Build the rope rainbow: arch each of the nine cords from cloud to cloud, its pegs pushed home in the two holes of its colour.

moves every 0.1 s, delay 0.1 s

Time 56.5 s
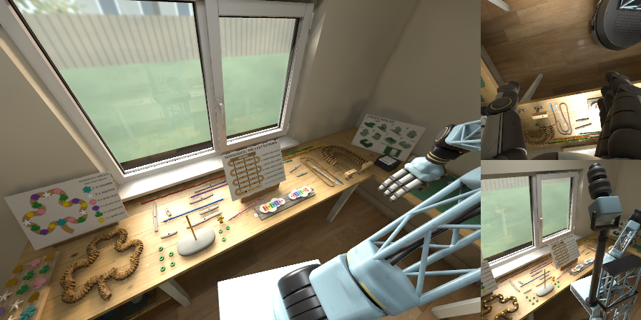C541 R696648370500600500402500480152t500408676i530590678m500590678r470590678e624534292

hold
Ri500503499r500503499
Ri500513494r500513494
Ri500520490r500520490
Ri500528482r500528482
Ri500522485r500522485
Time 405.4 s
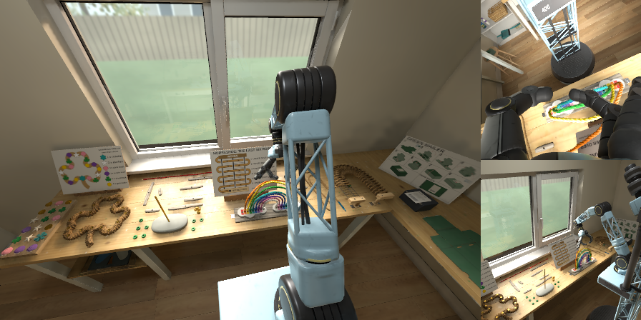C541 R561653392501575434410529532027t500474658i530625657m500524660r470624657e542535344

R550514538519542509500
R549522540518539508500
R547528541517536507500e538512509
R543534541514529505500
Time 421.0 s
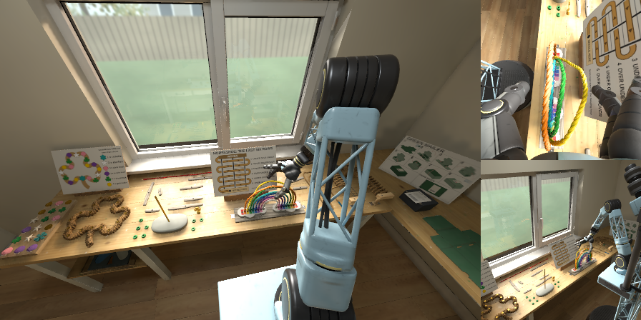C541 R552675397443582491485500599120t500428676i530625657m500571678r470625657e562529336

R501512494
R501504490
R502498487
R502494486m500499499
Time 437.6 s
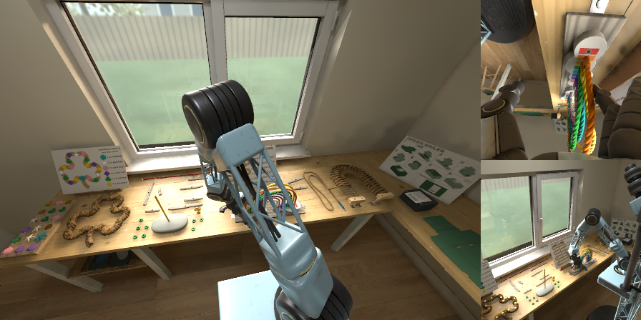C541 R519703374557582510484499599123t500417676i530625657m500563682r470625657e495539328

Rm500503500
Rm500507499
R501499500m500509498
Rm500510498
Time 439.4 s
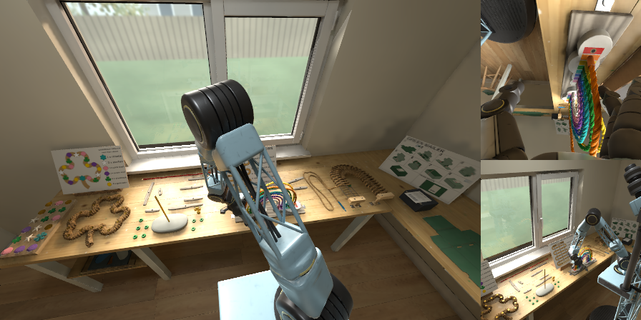C541 R521704371557582509484499599142t500417676i530625657m500582678r470625657e495539327

R499500487m500496501
R499501487m500494502
R499502488m500492502
R500502491m500490503
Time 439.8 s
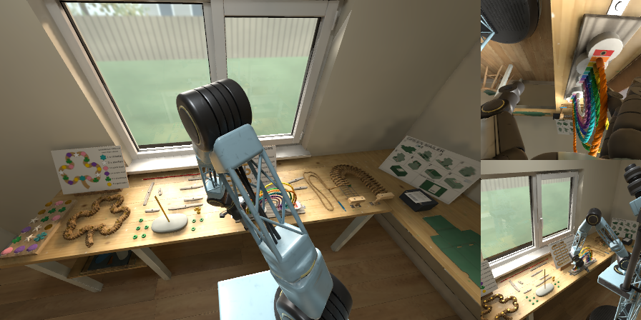C541 R520704366557582510484499599146t500417676i530625657m500587676r470625657e494538325

R500501493m500491502
R500500495
hold
hold
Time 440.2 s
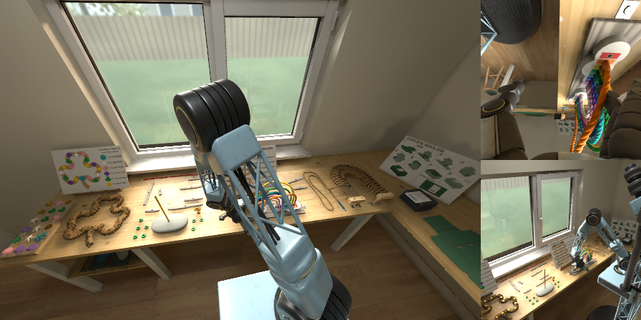C541 R520705363557582509484500599139t500417676i530625657m500579678r470625657e493538324

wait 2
Rm500497502
hold
R500500501m500498501
R500500503
R499499507
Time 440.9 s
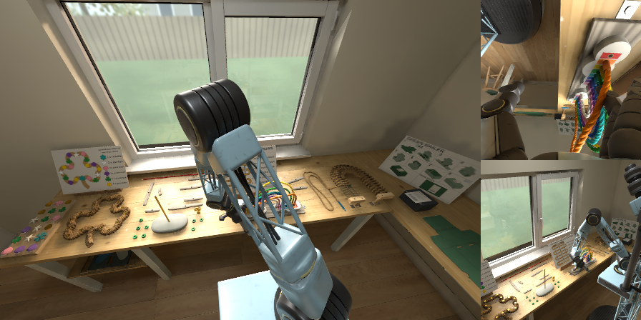C541 R520705363557582509485500599139t500417676i530625657m500580679r470625657e493538324

R499498512
R498498515m500499500
R497497518
R496496518m500502500
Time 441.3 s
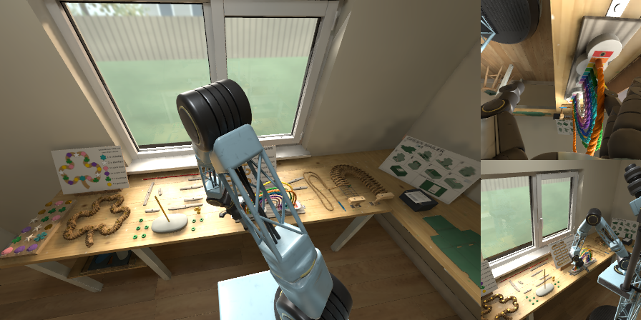C541 R520704367557582509485500599136t500417676i530625657m500577679r470625657e494538325

R496495517
R496496513m500503499
R497496510m500502499
R499498506
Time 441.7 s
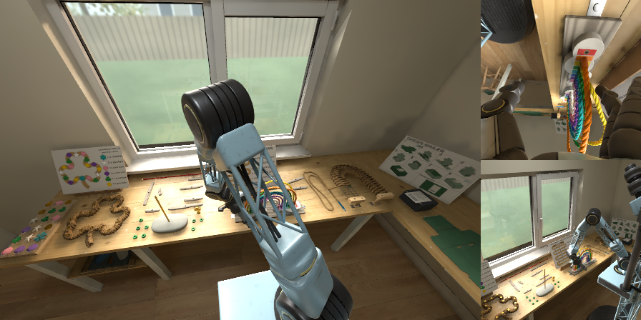C541 R518702374557582509485500599138t500417676i530625657m500579679r470625657e496539327

hold
hold
hold
hold
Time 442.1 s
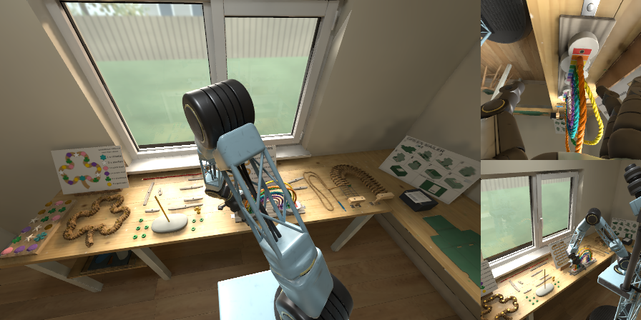C541 R517702376557582509484500599139t500418676i530625657m500580678r470625657e496539328

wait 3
R498496500t500504500m500497500
R495492500t500507500m500493500
R490485500t500510500m500490500
R487479500500500501500t500510500m500489500
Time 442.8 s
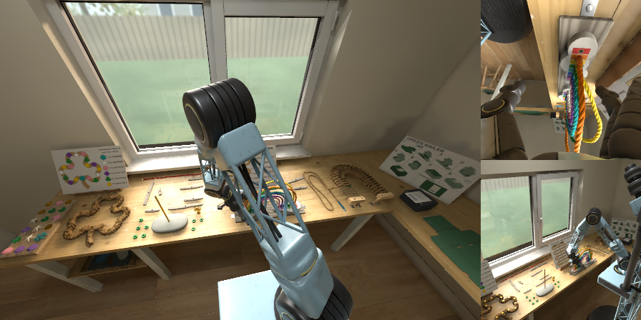C541 R516700376557582509484500599133t500421676i530625657m500577678r470625657e496538327

R484472500m500489500
R482466501499500502500t500506500m500489500e520482484
R477464502499497503500t500505500m500489500e521481482
R472465505499492503500t500506499m500488500e517483481
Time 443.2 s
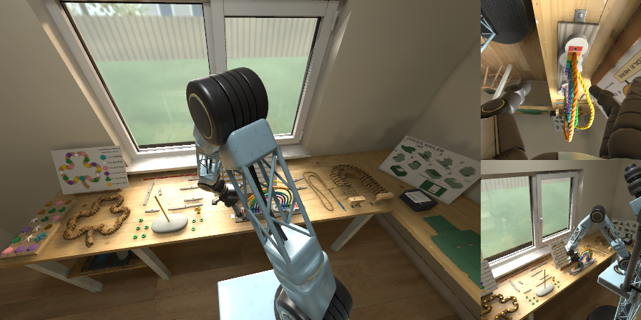C541 R509686376555583510484499599108t500431676i530625657m500563678r470625657e505529318

R461471507499483503500t500507499m500488500
R452480511498476503500t500508500m500488499
R444491515498469504500t500509500m500488494
R439499518497464505500t500509500m500488488
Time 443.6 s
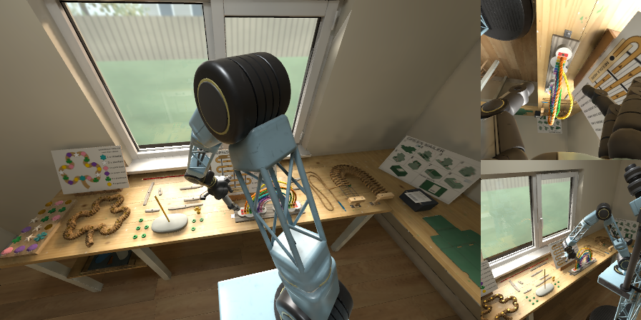C541 R493676379548586520462500592090t500437676i530625657m500550678r470625657e507525313

R436504519496462507500t500509500m500491488
R437507520495462508500t500509500
R437509521495462508500t500509497m500497494
R437511521494462507500t500511491
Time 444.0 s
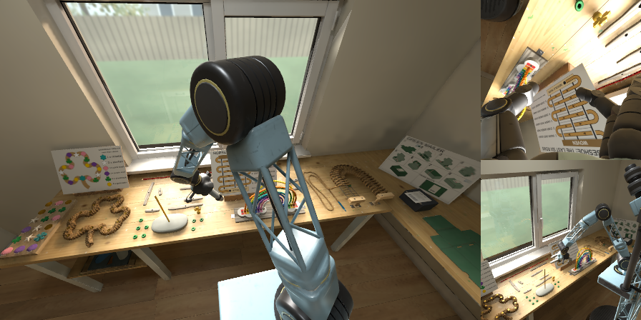C541 R466677387525590534420500559067t500446676i530625657m500537665r470625657e506527315

R438511520493463506500t500512486
R440512520493465506500t500511489m500497499
R439512520493466505500t500500499m500500499
R437512520494467504500t500500498m500501500
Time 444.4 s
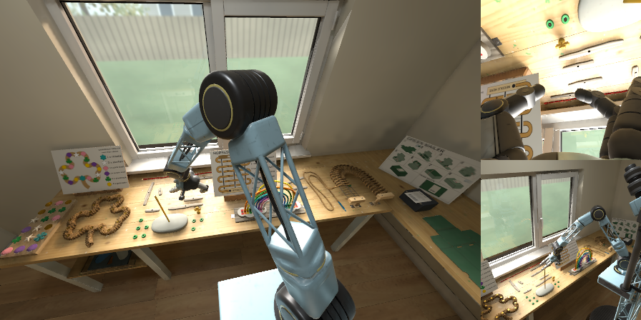C541 R439682395501595532400497510051t500461665i530625657m500535662r470625657e506534328

R437512520495469504500t500502497m500499499e503540552
R439511519496471503500t500498500m500501500e500544550
R440510518497474503500t500501497e492546543
R439510518498476503500t500500499e478544528
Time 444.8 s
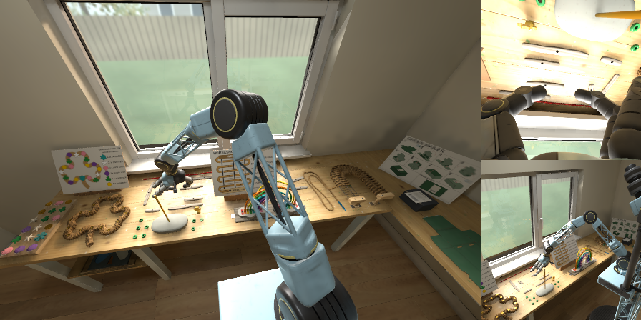C541 R412686402486597521407494464049t500462662i530625657m500534661r470625657e506550349

R437511518498479502500t500502497e469546519
R436510517499482502500e463548513
R439511517500485503500e458545504
R443511515501489503500e458546501
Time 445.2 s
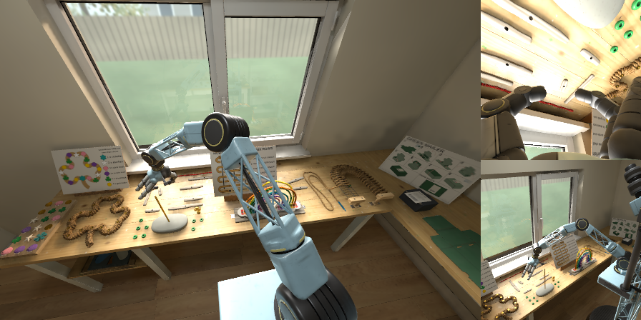C541 R385690410479597511423491437049t500462660i530625657m500535661r470625657e493570359

R446511512501492502500e461550500
R452512512501494502500e464550498
R457511510501496502500
R468508506501498502500
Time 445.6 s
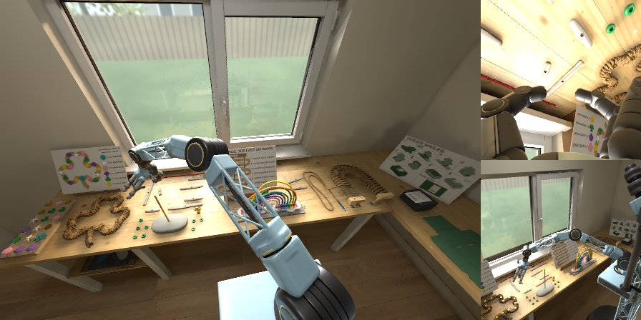C541 R362694415476597508433489427049t500463660i530625657m500535661r470625657e477592358

R479507503501499501500
R490504502
hold
hold
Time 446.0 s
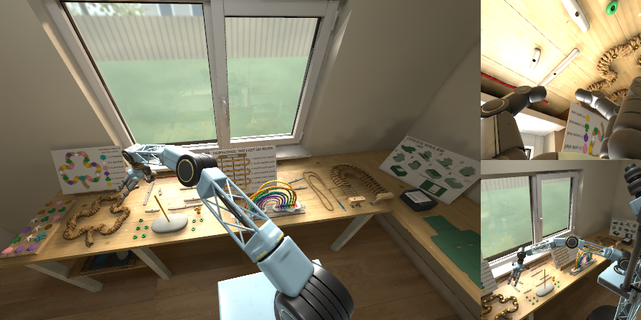C541 R352697417475597508435489425049t500463660i530625657m500535661r470625657e468605356

hold
R500500500t500506505m500494503
Rt500509506
Rt500508507m500494503
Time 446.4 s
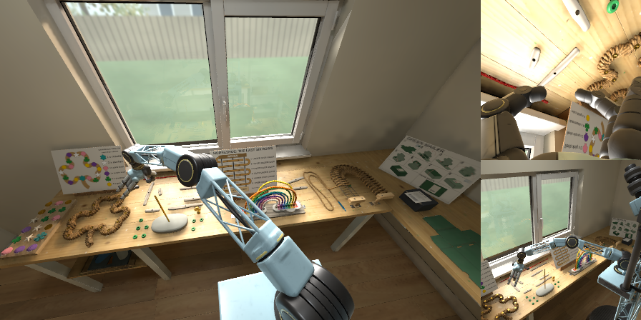C541 R352697417475596508434489425048t500463660i530625657m500535662r470625657e468604356

Rt500511505m500494503
Rt500514502m500494503
Rt500516500m500494503
Rt500517498m500494502
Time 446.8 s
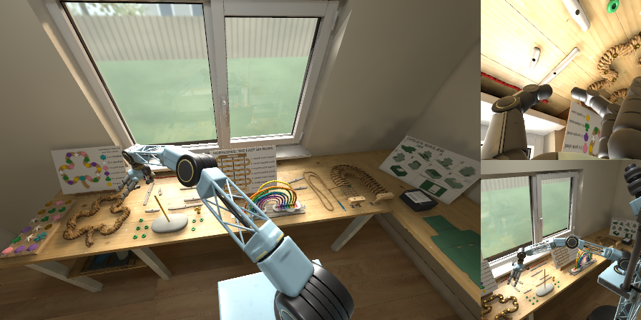C541 R352697417475596508434489425029t500475667i530625657m500527666r470625657e468604356

Rt500518496m500494502
Rt500513497m500494502
Rt500508499m500493502
Rt500503501m500493502
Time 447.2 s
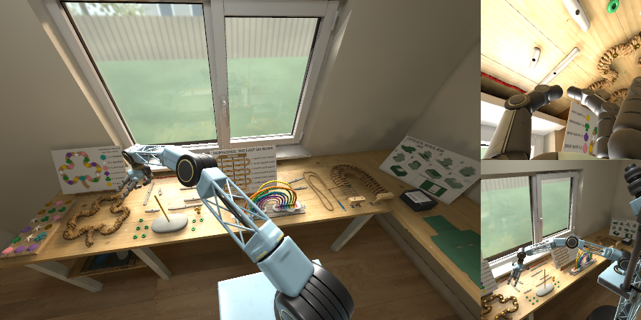C541 R352697417475596508434489425002t500495665i530625657m500520669r470625657e468604356

Rt500500503m500493502
Rt500499503m500493501 B501500500
Rt500499503m500493501 B509500500
Rt500499503m500493501 B524500500
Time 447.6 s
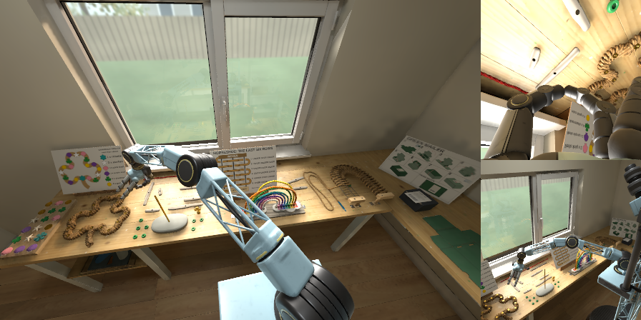C541 R352697417475596508434489425000t500495668i530625657m500515672r470625657e468604356

Rt500497504m500493501 B539500500
Rt500495505m500493501 B548500500
Rt500495505m500493500 B551500500
R500499499t500496503 B548500500
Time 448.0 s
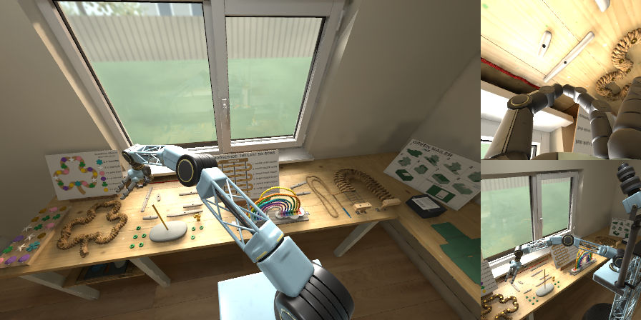C541 R352697417475596508434489425000t500491673i530625657m500512676r470625657e468604356

Rm500496499 B539500500
B524500500
hold
hold
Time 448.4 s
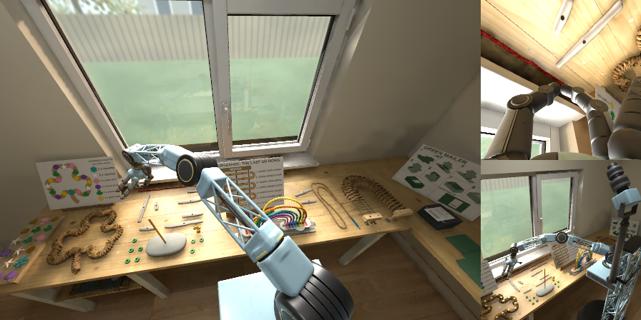C541 R352698417475596508434489425000t500487676i530625657m500508676r470625657e468604355

hold
hold
hold
hold
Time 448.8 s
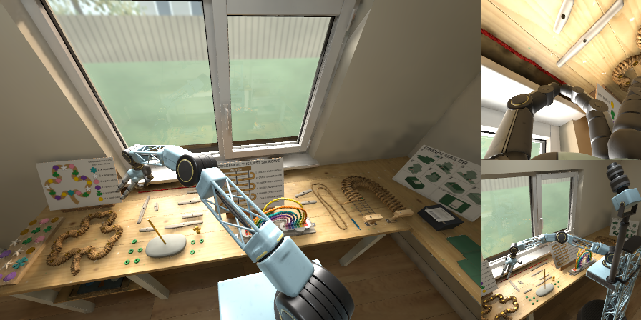C541 R352697417475596508434489425000t500487676i530625657m500508676r470625657e468604356

hold
hold
R500503502502501502500
R500506505504502504500
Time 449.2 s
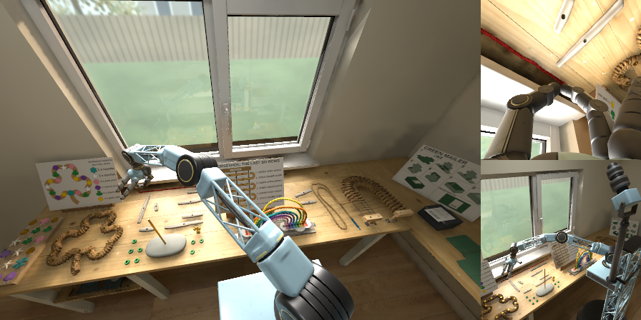C541 R352697417475596509434489425000t500487676i530625657m500508676r470625657e468604356

R501511508506504506500
R501515511509506508500
R501520513510506510500
R500521513510506510500
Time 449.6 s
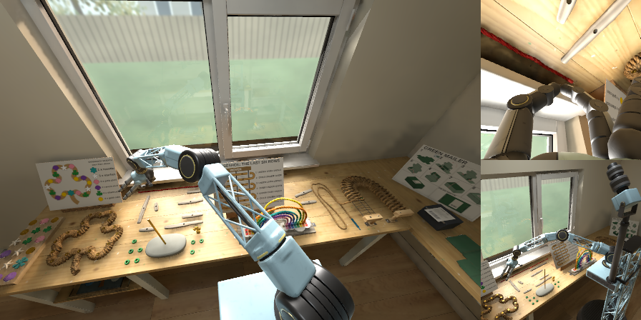C541 R351704422465591522430490430000t500487676i530625657m500508676r470625657e471598357

R499521512508505508500
R496519509506503506500
R495517508
R495516507
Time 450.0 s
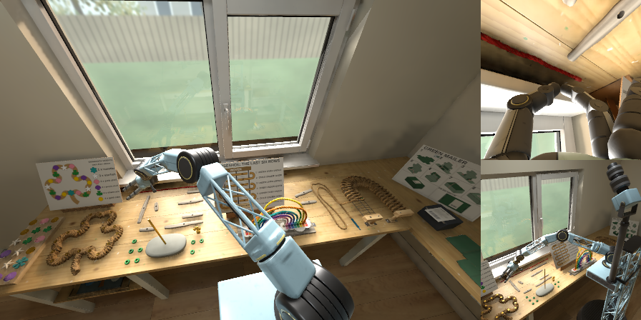C541 R350711426459586531427490432000t500487676i530625657m500508676r470625657e470598355

R494514505
R495511504
R497508502
R498505502
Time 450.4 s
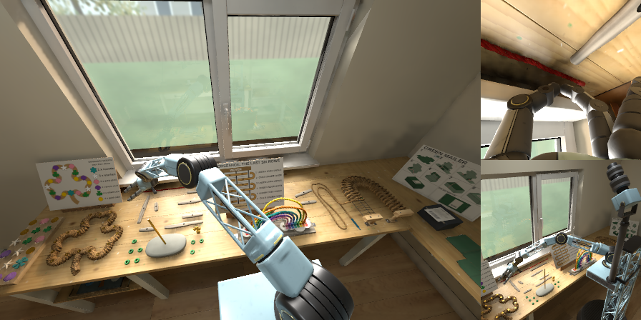C541 R348717428459585531427490432000t500487676i530625657m500508676r470625657e467606356

R499503501
hold
hold
hold
hold
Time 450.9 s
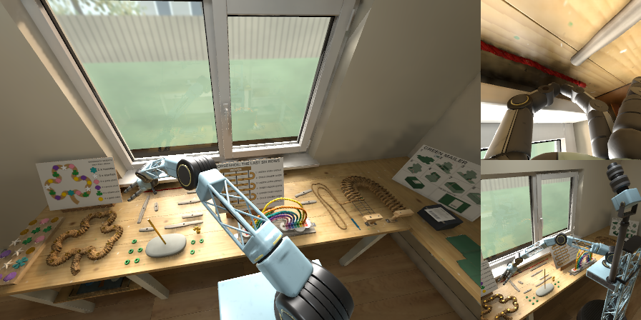C541 R347718429459585531427490432000t500487676i530625657m500508676r470625657e467608356

hold
hold
hold
R501499501
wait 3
R499503500
